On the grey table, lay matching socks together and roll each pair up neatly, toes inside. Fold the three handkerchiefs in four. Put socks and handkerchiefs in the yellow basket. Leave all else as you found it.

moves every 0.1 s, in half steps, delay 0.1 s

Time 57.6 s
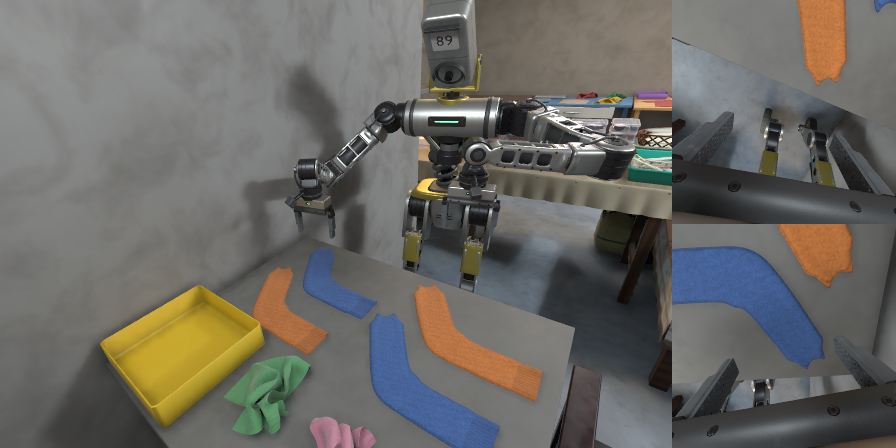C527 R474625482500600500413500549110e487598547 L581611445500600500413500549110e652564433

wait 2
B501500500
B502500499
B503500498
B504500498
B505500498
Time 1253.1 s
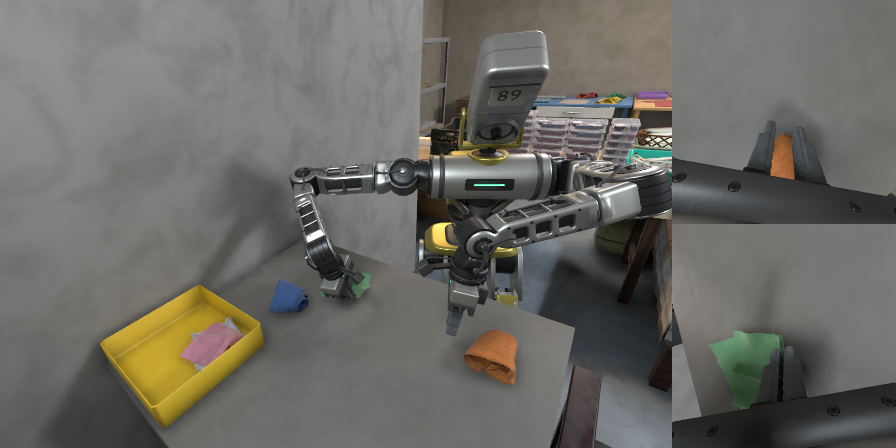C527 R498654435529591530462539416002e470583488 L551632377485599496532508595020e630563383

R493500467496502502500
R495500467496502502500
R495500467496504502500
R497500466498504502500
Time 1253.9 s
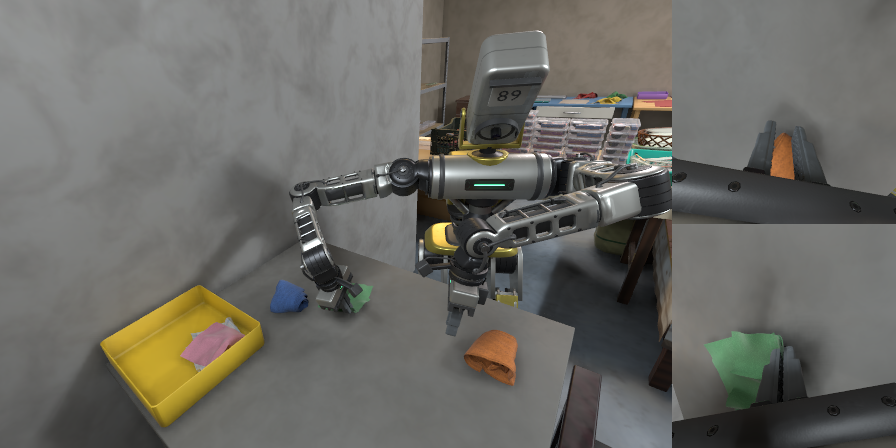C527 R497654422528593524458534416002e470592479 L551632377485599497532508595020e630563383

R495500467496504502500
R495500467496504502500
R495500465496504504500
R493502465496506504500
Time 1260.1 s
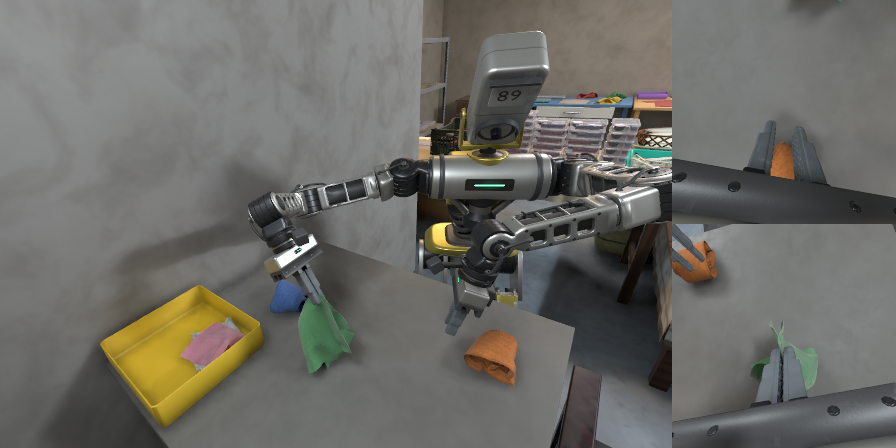C527 R483611382541585468438500422002e471590466 L550631377469595499524509597020e637564381

L496494498506490525500
L496494498506490523500
L494494497506492523500e533508495
L494494497506492525500
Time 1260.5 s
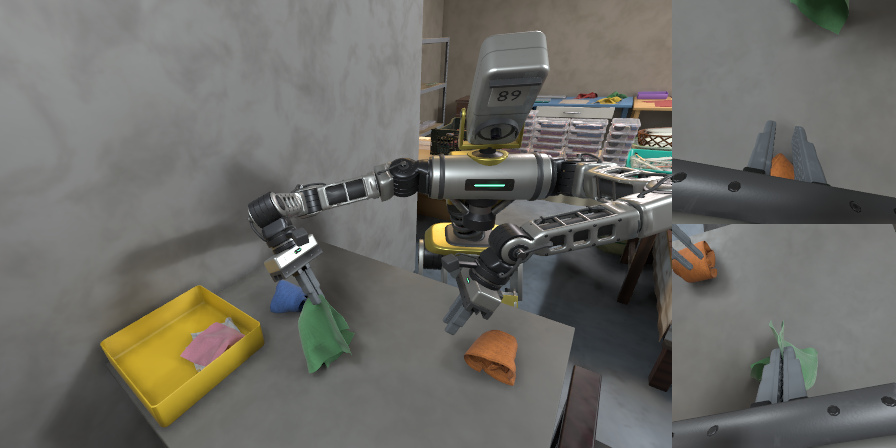C527 R483611382541585468438500422002e471590466 L549629376453588499516509598020e645567379

L496494498506490525500
L496494500506492525500
L494494499506492525500
L494494497506492523500
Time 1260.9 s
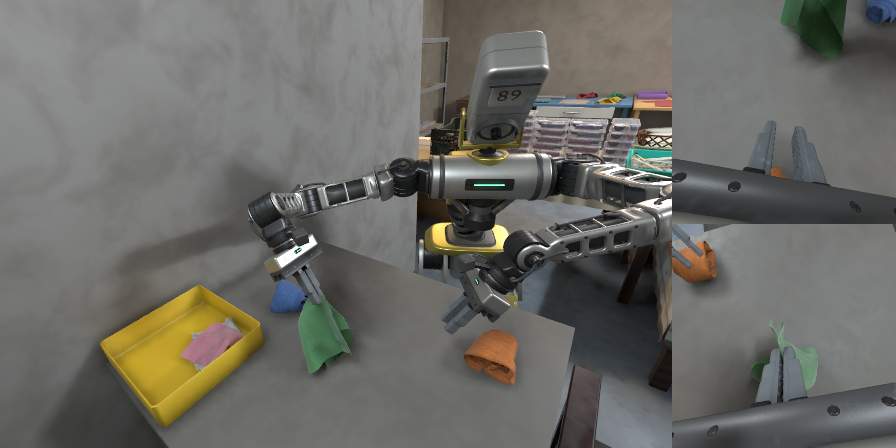C527 R483611382541585468438500422002e471590466 L548628376437578499508507599020e652570378

L494494497506490523500
L494494497506490525500
L496496498504492524500
L496494498504492524500e524520500
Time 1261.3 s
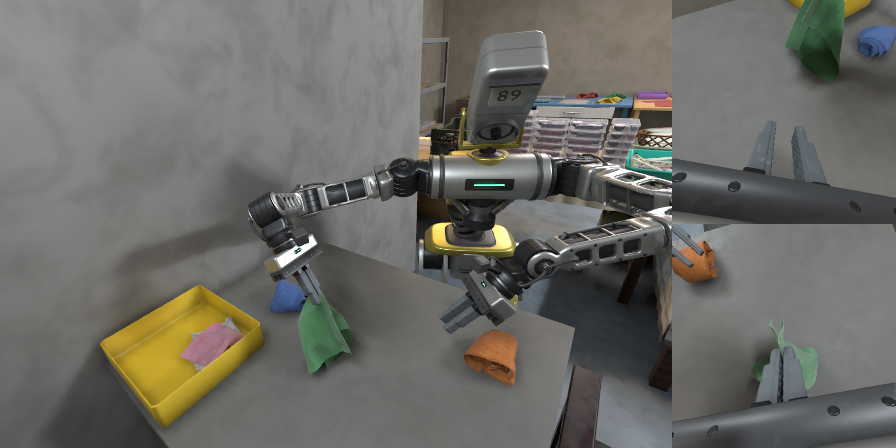C527 R483611382541585468438500422002e470590466 L546627375425566497500504600020e658575378

L496494500506492523500
L496496500504494517500
L498500498503496510500
L498498498
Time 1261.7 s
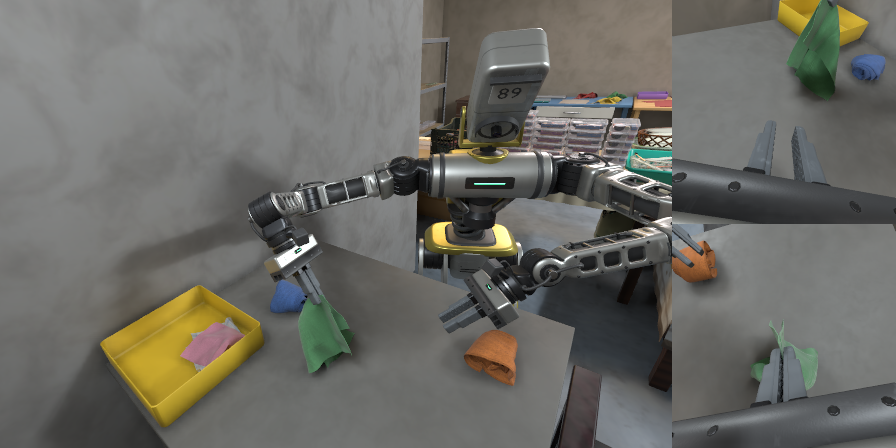C527 R483612382541585468438500421002e471589467 L546626375416554495495500600020e662580378

hold
hold
L500500500
L500500500500500500520
R500494500 L500496502500502500500
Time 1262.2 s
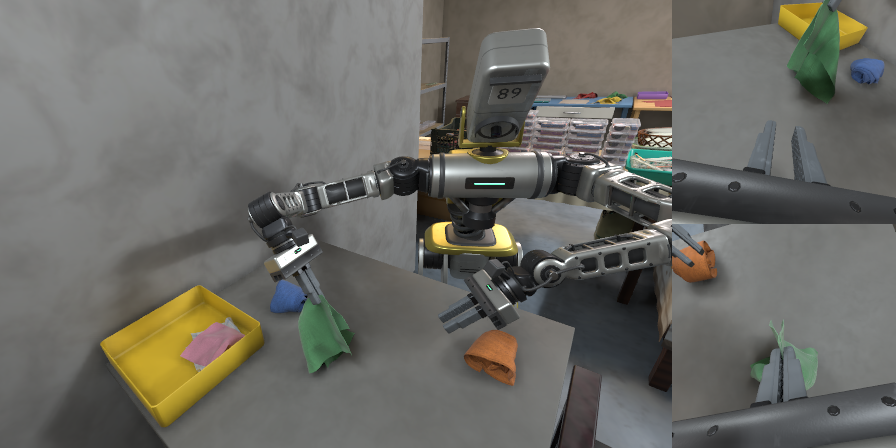C527 R483612382541585468438500422002e470590467 L545626375416553495494500600020e663581378

R502486502 L500492502500506500500
R504472502 L500486504500512500500
R506462505 L500480504500514500500e496466502
R507460507e500490496 L500476502498516500500e500484502
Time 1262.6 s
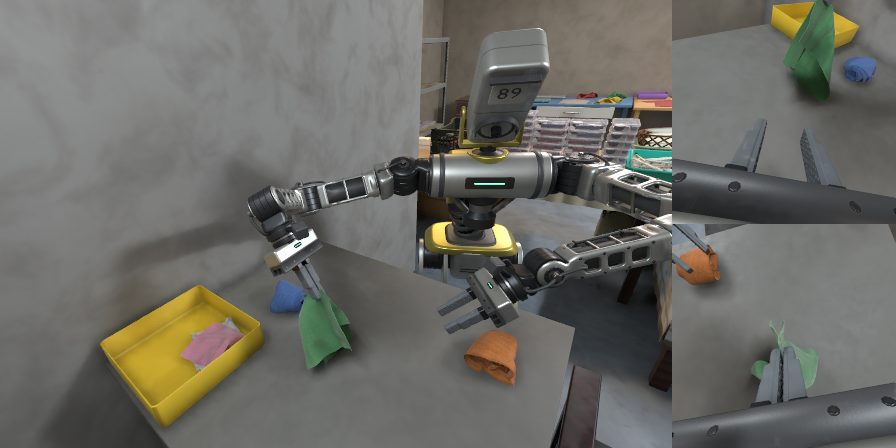C527 R483607382541585468438500422002e470589466 L545624376415553500500500600040e662578378

R509462509500500498500 L498474504500518500500e500506500
R511462509 L497474506500518500500e502524498
R513468509 L495478508500518500500e500530498
R513468511498500500500 L495476506500518502500e496526500
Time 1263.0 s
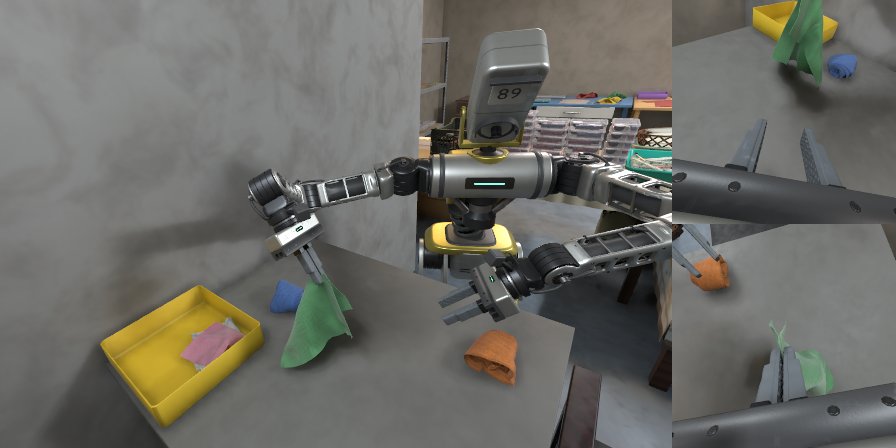C527 R485599384542585468438501422002e470587465 L545618376416553511513500599040e662578378

R513474513 L495480508500518500500e492522499
R513474511 L495478506500516500500e490512499
R515478514 L495478506500514502500
R517480516 L493478505500514502500
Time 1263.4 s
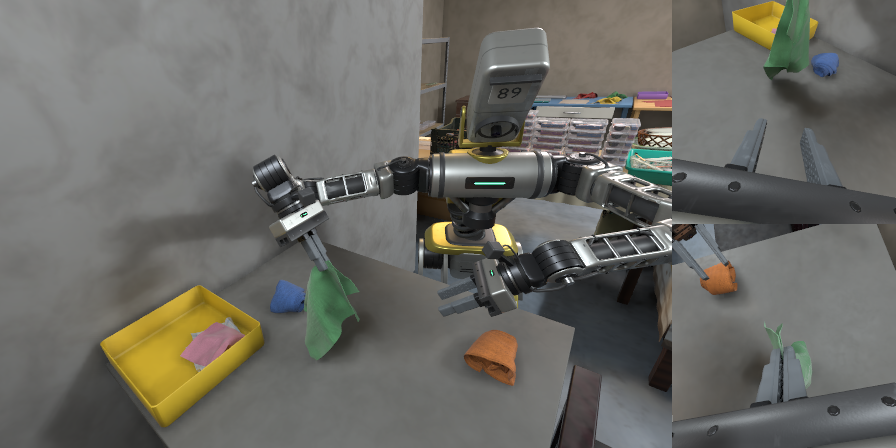C527 R488593387542585467438500422002e470585466 L544614378418553521525500597040e661582378

R518480518 L491478505500512502500
R520480518 L491480505502512502500
R522480520 L493480505502514500500
R524482522 L491480505500514500500
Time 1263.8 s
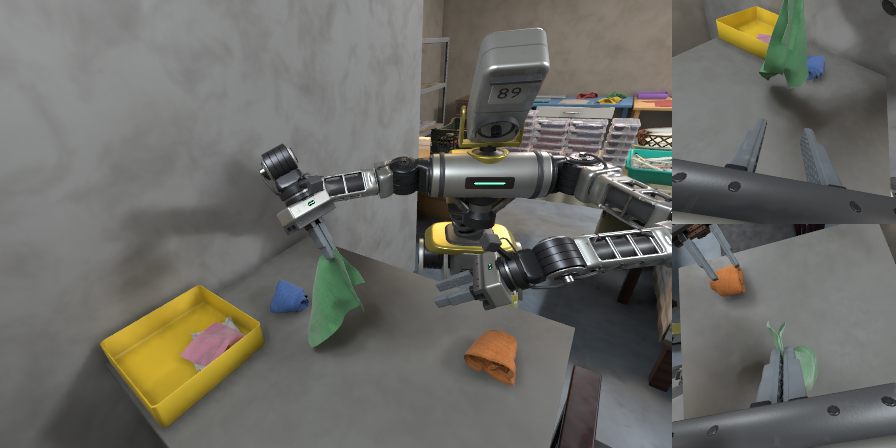C527 R492589391542585467438500422002e470584468 L542609379420552529534500594040e658584378

R526484525 L491478507500512502500
R528486525 L491480507500512502500
R527486527 L491482507500512502500
R527488529 L489482509502512500500
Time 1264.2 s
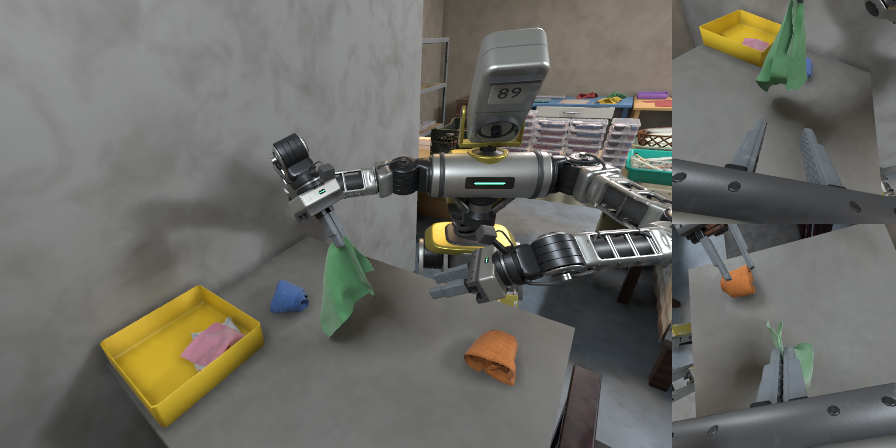C527 R498586396542585467438500422002e469583471 L541604380422551537543501590040e654584378

R531490529 L489480509502512500500
R533492531 L489480509500514502500
R531494531 L489482509500512502500
R524496524 L491488507500508500500
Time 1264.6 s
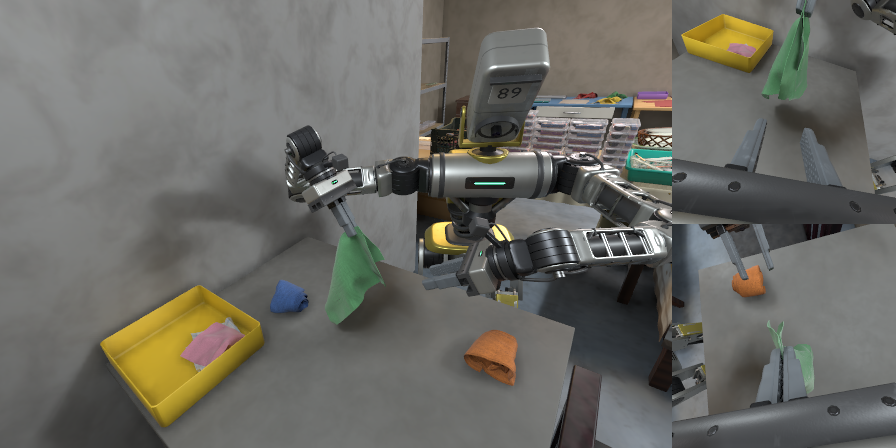C527 R504584402541585467438500422002e469581476 L538600382426550545552500585040e648584378

R515498514 L496492504500506500500
R507500507
hold
R500500500
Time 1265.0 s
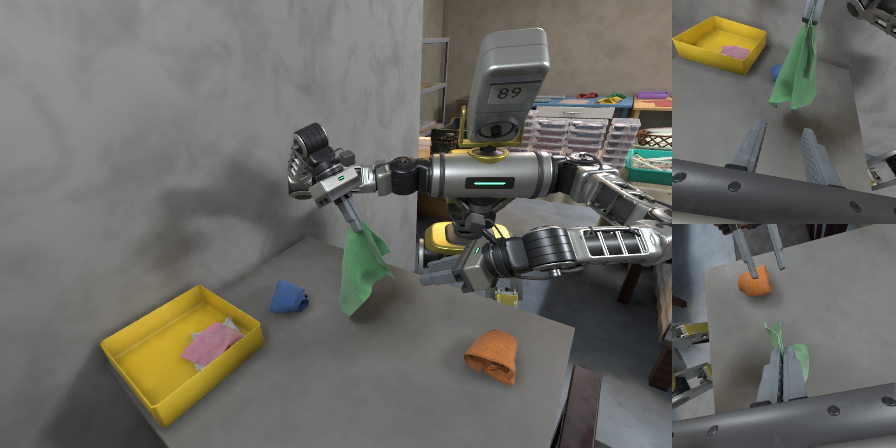C527 R507583405542585467438500422002e469580479 L538599383428550548555500583040e645583378

hold
hold
hold
hold
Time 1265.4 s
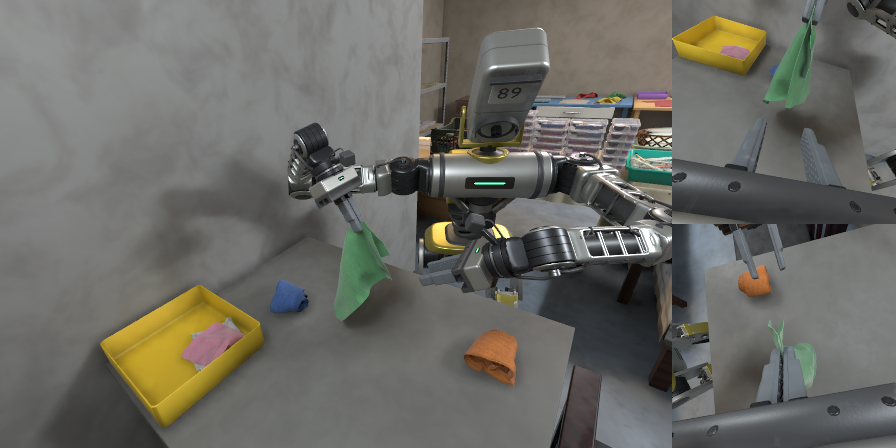C527 R507583405542585467438500422002e469580479 L538599383428550548555500584040e645584378

hold
hold
hold
hold
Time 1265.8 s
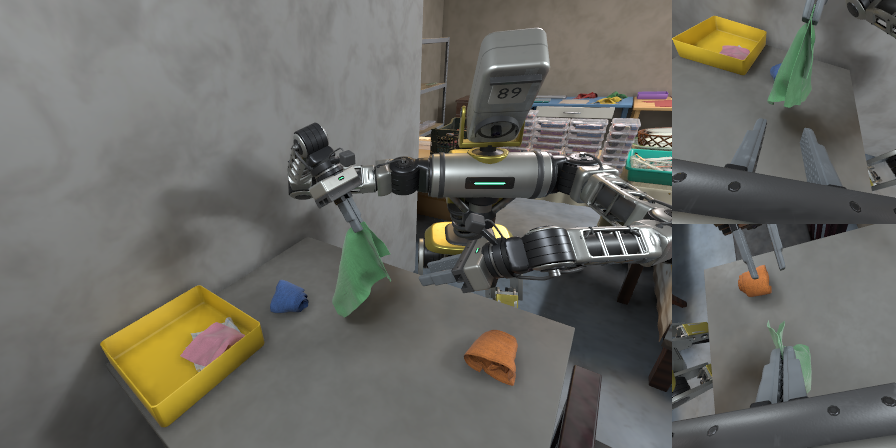C527 R507583405542585467438500422002e469580479 L538599383428550547555500584040e645584378

hold
hold
hold
hold
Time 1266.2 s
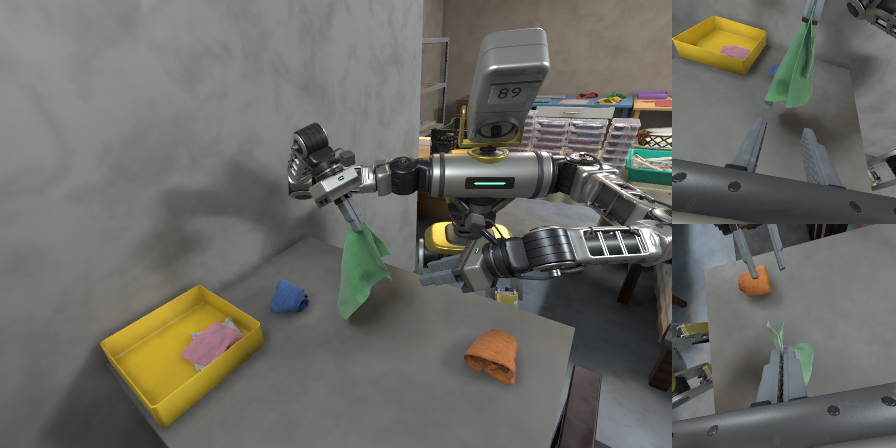C527 R507583405542585467438500422002e469580479 L538599383428550547555500584040e645584378

hold
hold
hold
hold
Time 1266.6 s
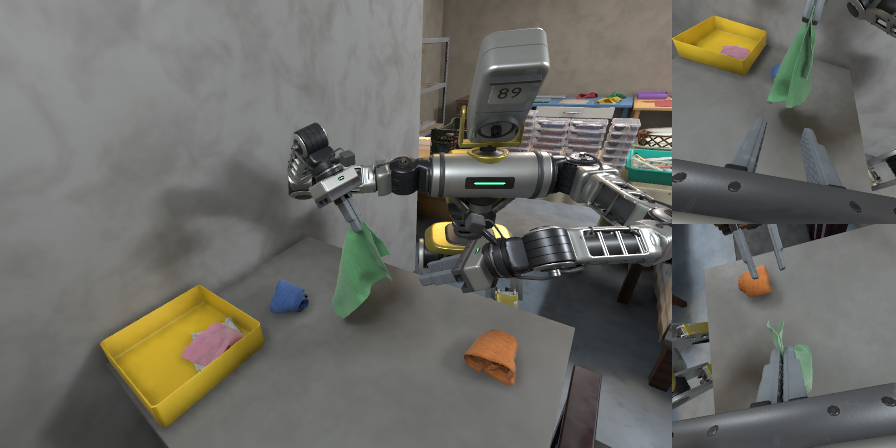C527 R507583405542585467438500422002e469580479 L538599383428550547555500584040e645584378

hold
hold
hold
hold
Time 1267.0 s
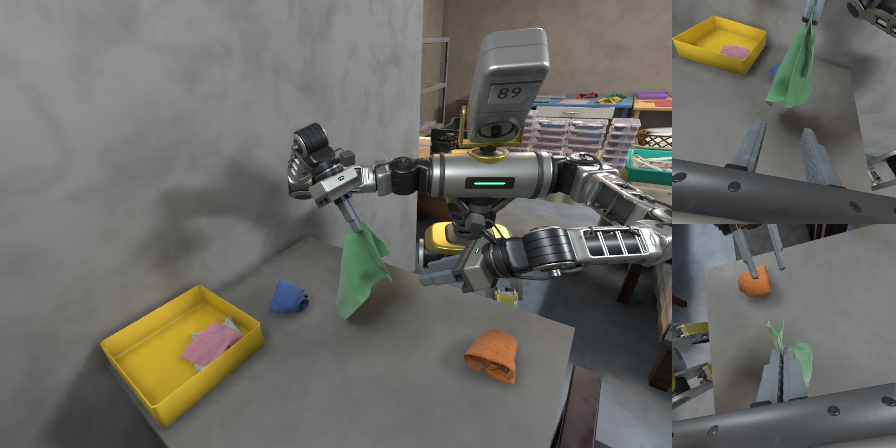C527 R507583405542585467438500422002e469580479 L538599383428550547555500584040e645584378

hold
hold
hold
hold
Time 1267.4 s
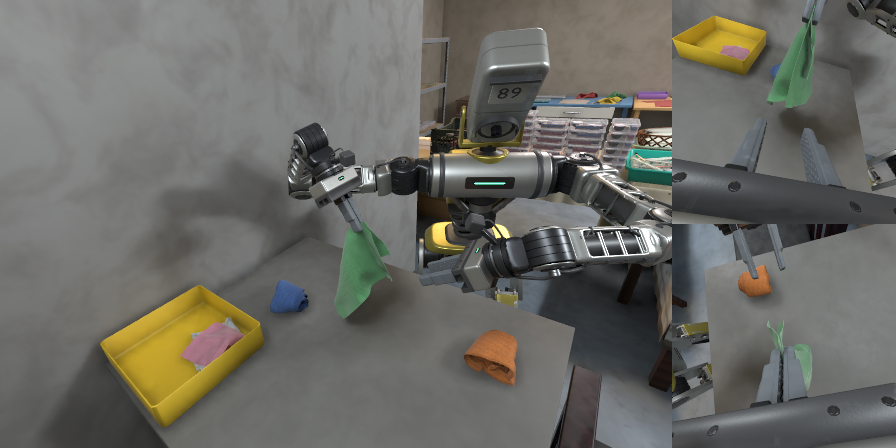C527 R507583405542585467438500422002e469580479 L538599383428550547555500584040e645584378

hold
hold
hold
L496500502500502500497
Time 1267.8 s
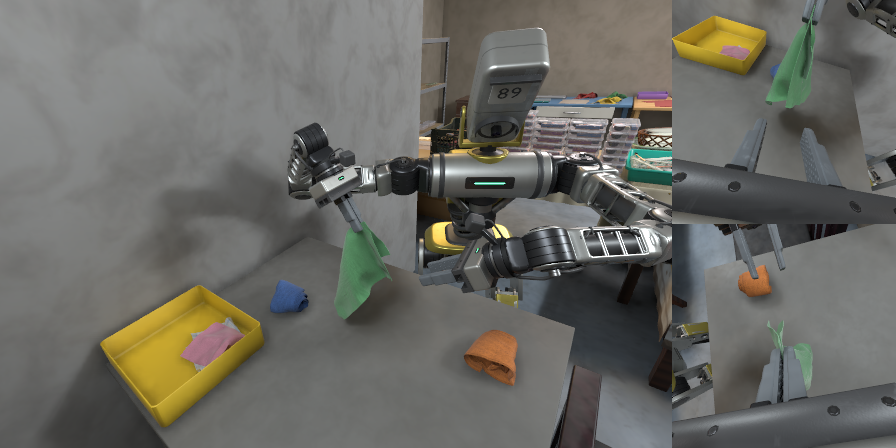C527 R507583405542585467438500422002e469580479 L538599383428550547555500584040e645584378

L489502505500506500497
L483504510500510500500e474500503
L477506512500514500500e463500506
L475508514500516500500e455498508
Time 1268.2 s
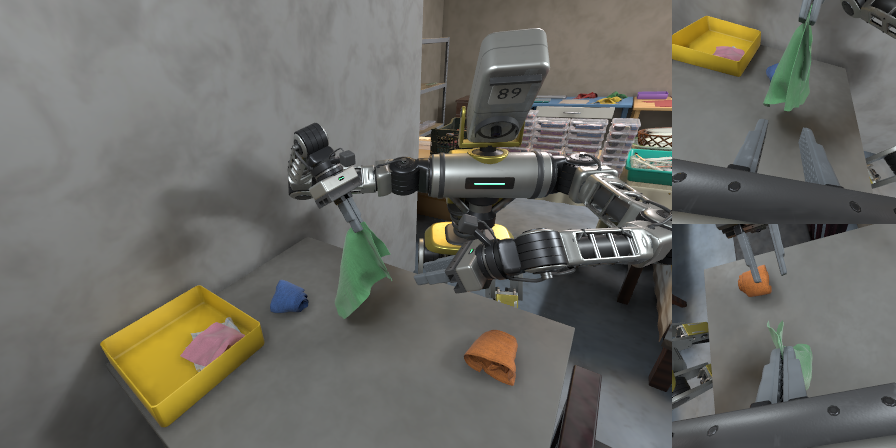C527 R507583405542585467438500422002e469580479 L535600384430550551559500580037e642584378

L476508516500516500500
L478510516500516500500
L476510516500518500500
L476510518500518500500
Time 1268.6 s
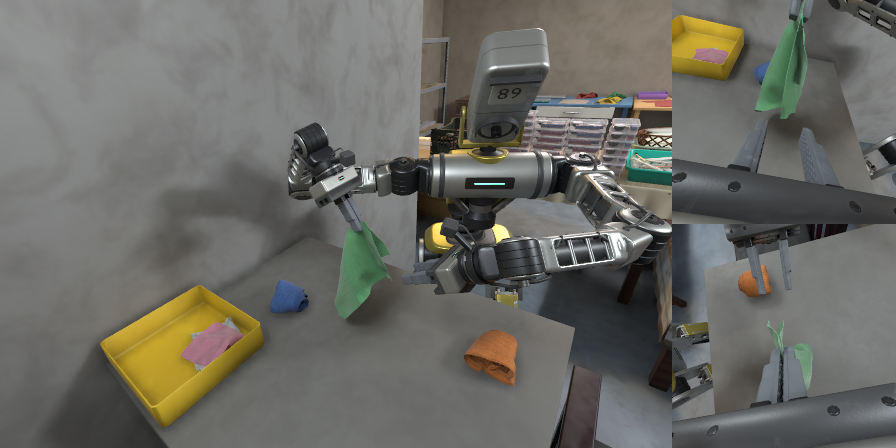C527 R507583405542585467438500422002e469581479 L530602388437550560569500572037e633584380

L478510518500516500500
L480512516500512500500
L480512516500508500500
L482512518
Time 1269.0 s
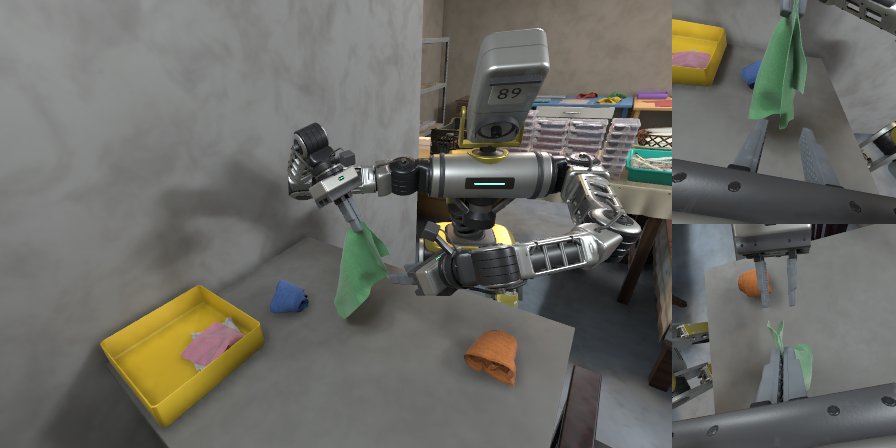C527 R507583405542585467438500422002e469581479 L525604391444550566576500564037e622585384

L482512518
L484514521
L484516521
L486516521
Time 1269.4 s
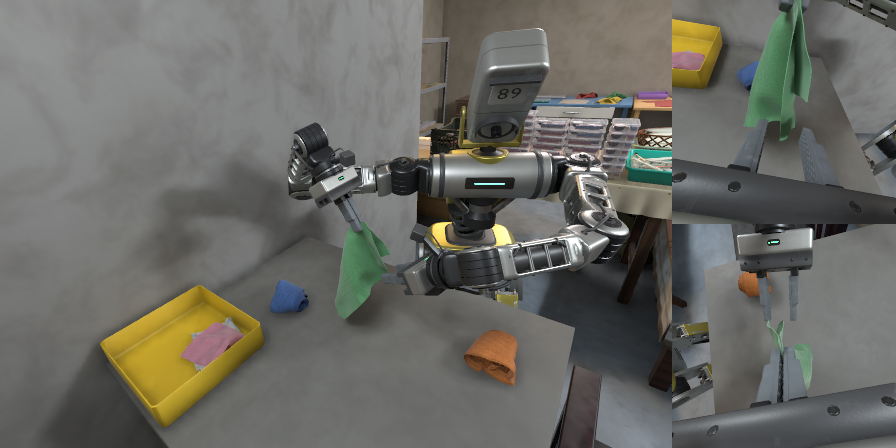C527 R507583405542585467438500422002e469581479 L522606395445550567577500564037e619586386

L488516521
L490512517
L495508510
hold
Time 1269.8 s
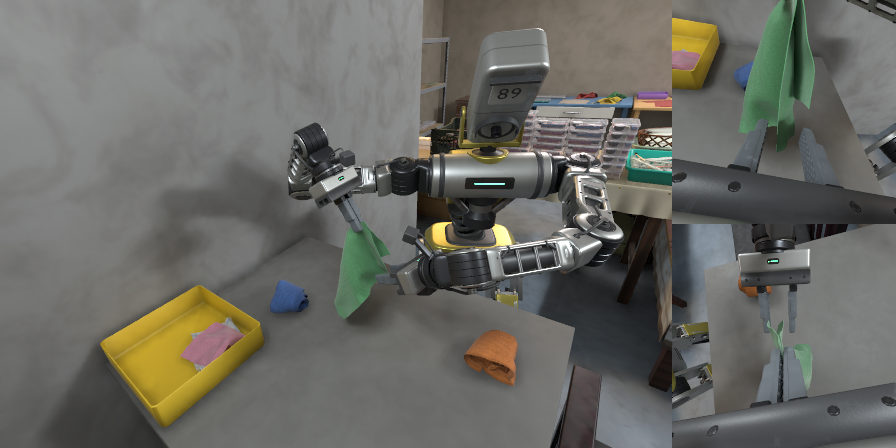C527 R507583405542585467438500422002e469581479 L519610399445550567577500564037e617588386

L500500500
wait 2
L500500500500500500496
hold
L500500500500500500496
